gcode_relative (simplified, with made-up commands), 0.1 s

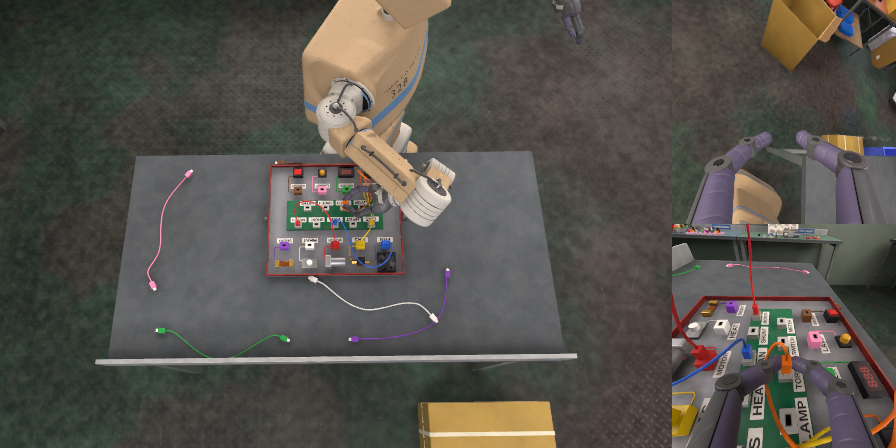R 98 -340 66, -78 -36 -51, -42 91 0, 5, tips 0 -8 146, 0 14 147. L 465 353 283, 59 -2 -81, 53 -74 41, 27, tips 0 22 146, 0 -22 147. Base. Camera 343 -843 1437, -17 29 -94, 88 48 0

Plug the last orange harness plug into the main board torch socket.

T1 G91 G1 X-0.8 Y-0.5 Z-2.0 A0.0 B0.0 C0.0 S0.0
T2 G91 G1 X0.0 Y0.0 Z0.0 A0.0 B0.0 C0.0 S27.3
